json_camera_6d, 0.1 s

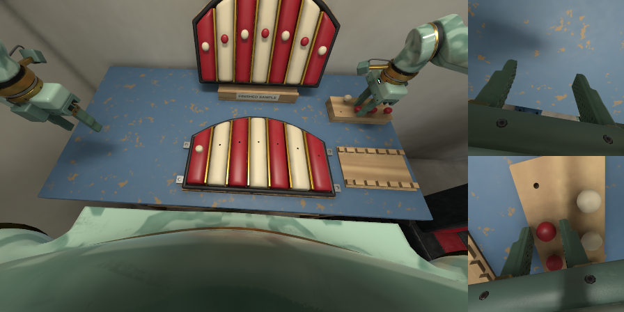R 429 -164 531, 1 40 92, 5 -92 40, 32. L -404 -79 413, 0 40 91, 100 5 -2, 68. Base. Head 3 66. Camera 470, 0 -41 -91
{"right": {"position": [0.429, -0.164, 0.531], "rotation": [-0.999, -0.045, 0.028, 0.053, -0.915, 0.399], "gripper": 0.032}, "left": {"position": [-0.404, -0.079, 0.413], "rotation": [0.056, -0.913, 0.403, 0.998, 0.051, -0.023], "gripper": 0.068}, "base": [0.000, 0.000, 0.000], "head": [0.052, 1.150]}

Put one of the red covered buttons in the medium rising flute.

{"right": {"position": [0.429, -0.164, 0.531], "rotation": [-0.999, -0.046, 0.028, 0.053, -0.915, 0.400], "gripper": 0.000}, "left": {"position": [-0.404, -0.079, 0.413], "rotation": [0.056, -0.913, 0.403, 0.998, 0.051, -0.023], "gripper": 0.068}, "base": [0.000, 0.000, 0.000], "head": [0.053, 1.150]}
